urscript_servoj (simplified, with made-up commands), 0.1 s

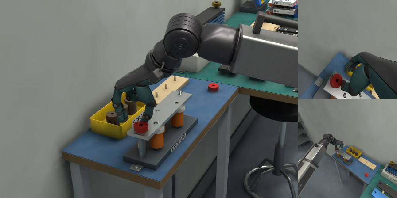R joints -37 103 119 -13 -68 22, 617 402 97, 0 0 -100, 96 29 0, 37, tips 13 24 121, 24 77 123, 6 77 122, -9 31 78, -18 32 70. Torso joints 465. Base. Camera -23 962 575, 65 -61 -45, -70 -71 -4
servoj([-0.6515, 1.7945, 0.119, -0.2302, -1.1869, 0.3783])
rq_move(153)
set_thumb([0.013, 0.024, 0.121])
set_index([0.024, 0.077, 0.123])
set_middle([0.006, 0.077, 0.122])
set_ring([-0.009, 0.031, 0.078])
set_little([-0.018, 0.032, 0.070])
set_torso([0.465])
set_base([0.000, 0.000, 0.0000])

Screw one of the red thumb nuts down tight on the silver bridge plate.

servoj([-0.6835, 1.7981, 0.110, -0.2498, -1.1985, 0.4078])
rq_move(134)
set_thumb([0.011, 0.017, 0.122])
set_base([0.000, 0.000, 0.0003])
